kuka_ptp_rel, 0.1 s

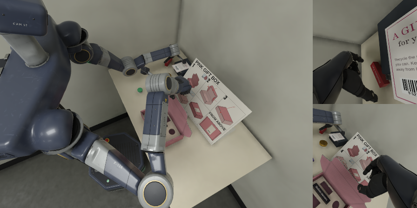R joints 34 88 -71 107 68 -76 37, 481 -28 1182, 7 4 -100, 81 58 8, 17, tips 15 25 125, 15 69 125, 6 44 74, -10 41 66, -22 39 59. L joints 20 47 -11 43 -36 -74 31, 580 494 914, -36 34 -87, -68 -73 0, 68, tips 15 9 124, 15 -103 124, 6 -44 75, -10 -40 66, -21 -39 60. Torso joints 681. Base. Camera 319 -429 1779, 9 52 -85, 98 -18 -1

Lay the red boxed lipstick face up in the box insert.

R: PTP_REL {A1 -0.04, A2 0.01, A3 -0.01, A4 -0.05, A5 0.00, A6 0.00, A7 -0.01}
R: GRIP(16.3)
L: PTP_REL {A1 -0.05, A2 0.02, A3 -0.11, A4 -1.98, A5 -0.28, A6 1.50, A7 1.29}
L: GRIP(65.7)
L: SET_thumb({thumb_x -0.2, thumb_y -2.8, thumb_z 1.3})
L: SET_index({index_x 0.0, index_y 3.0, index_z 1.0})
